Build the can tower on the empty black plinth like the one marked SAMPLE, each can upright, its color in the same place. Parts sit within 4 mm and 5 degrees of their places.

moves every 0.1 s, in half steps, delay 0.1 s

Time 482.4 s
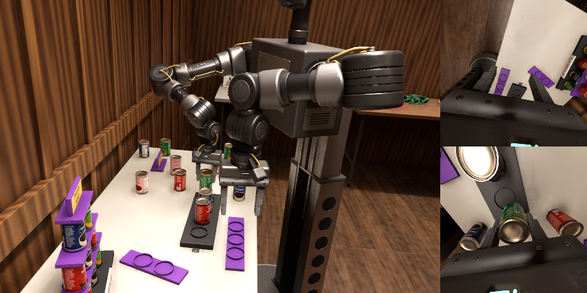C522 R495667566500600500402500518052e448574596 L517618435500600500400500496069e565530405

R509514469
R502512492
R499508502
hold
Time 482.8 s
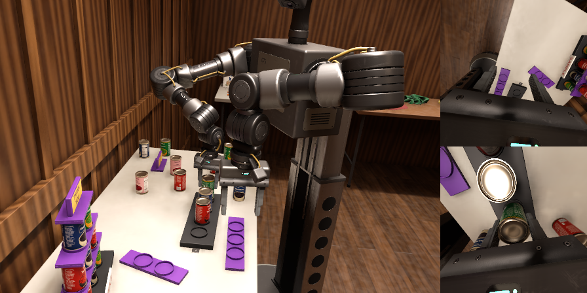C522 R497670562500600500402500518052e450576593 L517618435500600500400500496069e565530405

hold
hold
hold
R500506500
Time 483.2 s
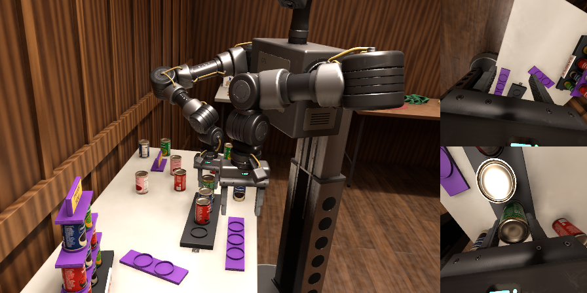C522 R497670562500600500402500518052e450576593 L517618435500600500400500496069e565530405

R500514500
R500520500
R500522500
R500516500
